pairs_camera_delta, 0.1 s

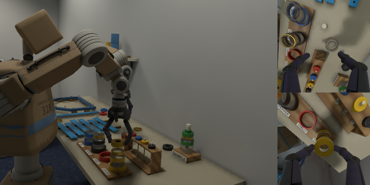R -86 199 1057, -5 98 18, 96 9 -25, 49, tips 0 -32 145, 0 33 146. L -81 127 1319, -4 98 18, 61 -12 78, 78, tips 0 48 146, 0 -47 146. Base. Camera 527, 4 -98 -18

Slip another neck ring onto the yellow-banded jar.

R: position x=+0 y=+8 z=+2 grip=-15 thumb thumb_x=+0 thumb_y=+24 thumb_z=-7 index index_x=+0 index_y=-37 index_z=-13 | L: position x=+0 y=+0 z=+0 grip=+1 index index_x=+0 index_y=+0 index_z=+0
